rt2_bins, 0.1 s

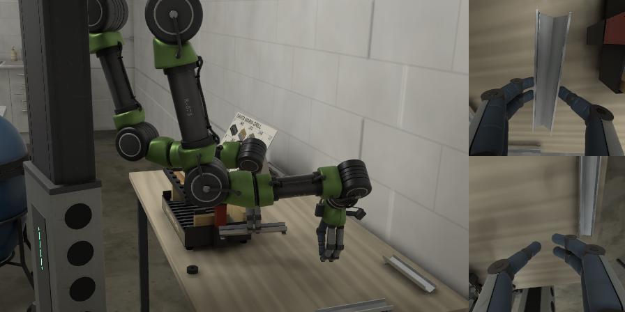R 442 -354 129, -10 5 -99, -35 -94 -1, 17, tips 0 -18 146, 12 16 146, -12 17 146. L 400 -92 119, 1 -10 -99, 50 86 -8, 31, tips 0 23 144, 12 -25 146, -12 -25 146. Base. Camera -461 -1259 728, 54 80 -26, 83 -56 2

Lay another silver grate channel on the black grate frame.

0 128 111 119 127 124 131 220 128 128 128 128 128 128 128 128 128 144 129 136 123 123 126 222 128 128 128 128 128 128 128 128 128 128 128 128
